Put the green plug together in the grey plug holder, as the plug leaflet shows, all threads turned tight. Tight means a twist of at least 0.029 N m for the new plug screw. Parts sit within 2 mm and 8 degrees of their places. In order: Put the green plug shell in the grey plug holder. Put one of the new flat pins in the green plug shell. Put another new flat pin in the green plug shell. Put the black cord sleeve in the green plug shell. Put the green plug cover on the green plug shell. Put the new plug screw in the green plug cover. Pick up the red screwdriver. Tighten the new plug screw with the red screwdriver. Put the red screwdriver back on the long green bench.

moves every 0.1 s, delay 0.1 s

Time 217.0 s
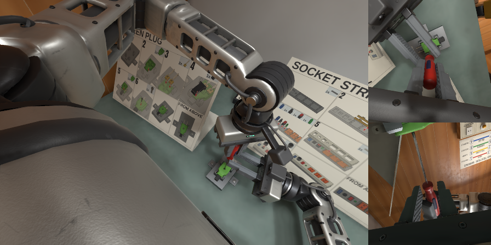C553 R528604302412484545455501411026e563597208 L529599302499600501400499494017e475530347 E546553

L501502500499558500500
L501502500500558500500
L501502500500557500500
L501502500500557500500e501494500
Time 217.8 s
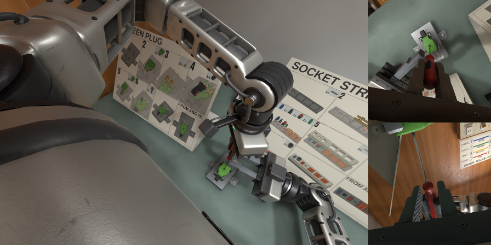C553 R528604302412484545455501411026e563597208 L529599301501600500506500600017e476526347 E546553

L500502500500534500500
L500502500500513500500
hold
hold
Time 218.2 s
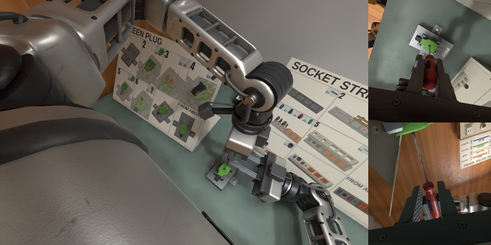C553 R528604302412484545455501411026e563597208 L529599301501600500546500589017e476526347 E546553

R500500500500500500474
hold
hold
hold
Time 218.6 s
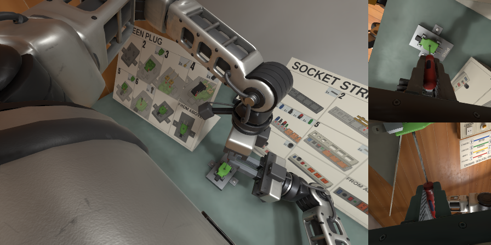C553 R528604302412484545455501411014e563597208 L529599301501600500546500589017e476526347 E546553

L500502501500499500510
hold
hold
hold
